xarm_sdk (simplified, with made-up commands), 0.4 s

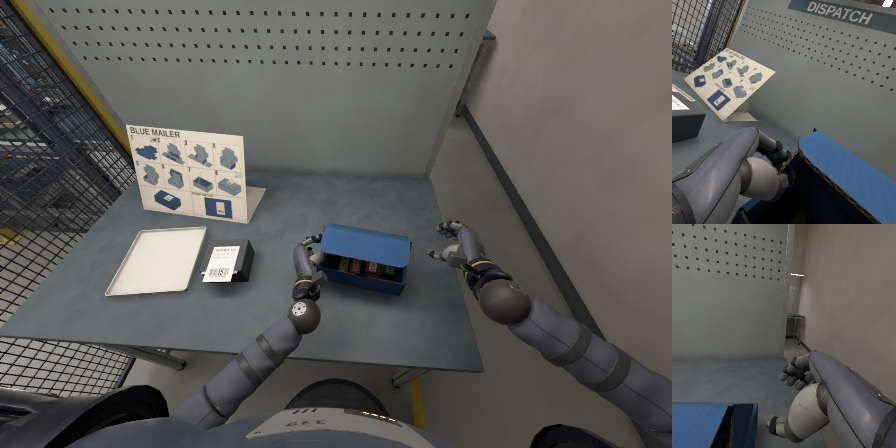R 491 -222 184, 53 40 -75, 82 -45 35, 49, tips 15 14 124, 21 79 126, 4 79 125, -13 79 122, -27 81 109. L 512 68 116, 80 -50 -33, -58 -79 -20, 1, tips 19 -41 123, 26 -59 128, 7 -54 125, -10 -43 56, -22 -41 51. Base. Head 4 51. Camera 125 5 680, 63 5 -78, 8 -100 0
right.set_servo_cartesian([491.4, -221.7, 184.3, 154.9, -34.6, 76.4])
right.set_gripper_position(438)
right.move_thumb(14.8, 14.3, 124.4)
right.move_index(21.0, 78.6, 125.7)
right.move_middle(3.8, 79.0, 125.5)
right.move_ring(-12.7, 79.3, 121.6)
right.move_little(-27.1, 81.0, 108.9)
left.set_servo_cartesian([511.7, 68.1, 116.0, -148.7, -67.2, -65.3])
left.set_gripper_position(8)
left.move_thumb(18.7, -40.7, 123.3)
left.move_index(25.8, -59.2, 127.5)
left.move_middle(6.6, -54.0, 125.1)
left.move_ring(-10.1, -42.6, 55.9)
left.move_little(-21.8, -41.5, 50.7)
base.move(0.0, 0.0, 0.0)
head.move(4.3, 50.9)

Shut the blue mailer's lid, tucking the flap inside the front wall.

right.set_servo_cartesian([515.8, -160.4, 237.1, 163.9, -16.2, 87.7])
right.set_gripper_position(439)
right.move_thumb(14.9, 14.0, 124.4)
right.move_index(21.0, 78.4, 125.7)
right.move_middle(3.7, 79.1, 125.5)
right.move_ring(-12.6, 79.4, 121.6)
left.set_servo_cartesian([512.0, 68.1, 112.3, -149.5, -66.8, -65.4])
left.set_gripper_position(4)
left.move_thumb(15.7, -56.4, 117.3)
left.move_index(21.3, -43.6, 122.0)
left.move_middle(6.3, -49.7, 123.1)
left.move_ring(-10.2, -42.8, 55.7)
left.move_little(-21.4, -41.5, 50.7)
